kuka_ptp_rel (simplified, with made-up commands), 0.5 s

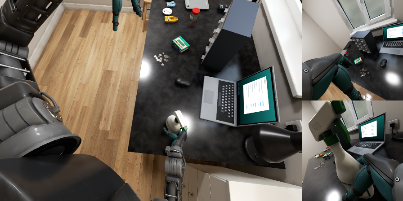R joints -20 13 -38 112 -22 -28 91, 372 48 87, 25 78 -57, 95 -31 -2, 81, tips 15 -1 125, 21 95 125, 4 95 125, -12 95 122. L joints -8 79 36 122 78 -86 25, 446 434 473, 0 0 -100, -100 0 0, 96, tips 15 12 123, 21 -106 124, 4 -106 125, -13 -107 122. Torso joints 499. Base. Head 47 69. Camera 198 41 807, 25 26 -93, 73 -69 0

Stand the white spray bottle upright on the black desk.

R: GRIP(71.7)
R: SET_thumb({thumb_x 0.1, thumb_y 5.0, thumb_z 0.6})
R: SET_index({index_x -0.1, index_y 1.8, index_z 0.0})
R: SET_middle({middle_x -0.1, middle_y 1.7, middle_z 0.0})
R: SET_ring({ring_x 0.0, ring_y -2.4, ring_z 0.0})
L: PTP_REL {A1 -0.01, A2 -0.05, A3 0.03, A4 0.03, A5 -0.02, A6 -0.05, A7 -0.01}
